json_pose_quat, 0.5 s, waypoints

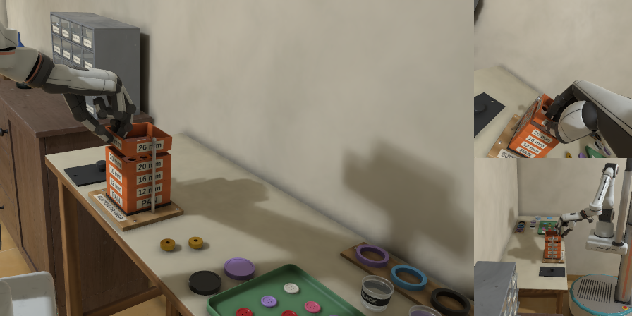R 327 438 984, 36 5 -93, 91 19 36, 0, tips 22 56 176, 34 76 178, 9 79 178, -14 60 80, -31 59 72. Base. Camera 179 -520 1331, 40 84 -38, 92 -39 9
{"arm": {"position": [0.327, 0.438, 0.984], "rotation": [0.126, 0.621, 0.762, 0.136], "gripper": 0.000, "thumb": [0.022, 0.056, 0.176], "index": [0.034, 0.076, 0.178], "middle": [0.009, 0.079, 0.178], "ring": [-0.014, 0.060, 0.080], "little": [-0.031, 0.059, 0.072]}, "base": [0.000, 0.000, 0.000]}

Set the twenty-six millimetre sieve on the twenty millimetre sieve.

{"arm": {"position": [0.327, 0.439, 0.969], "rotation": [0.140, 0.618, 0.760, 0.144], "thumb": [0.023, 0.070, 0.172], "index": [0.032, 0.069, 0.175], "middle": [0.008, 0.072, 0.175], "ring": [-0.014, 0.060, 0.079]}}
